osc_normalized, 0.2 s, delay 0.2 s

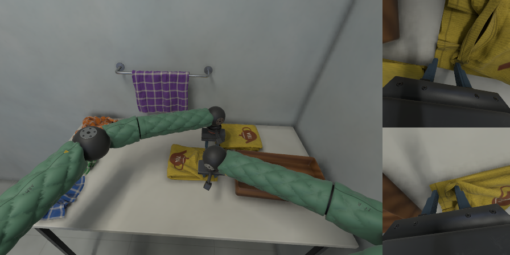R 679 -351 32, 34 0 -94, 0 100 0, 40. L 843 -362 31, 0 0 -100, 0 100 0, 40. Base. Camera 147 -282 745, 77 3 -64, 5 -100 2

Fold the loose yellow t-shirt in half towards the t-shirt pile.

[0.004, -0.043, 0.044, 0.000, 0.000, 0.000, 0.35, 0.008, -0.035, 0.047, 0.000, 0.000, 0.000, 0.35, 0.000, 0.001, 0.003]
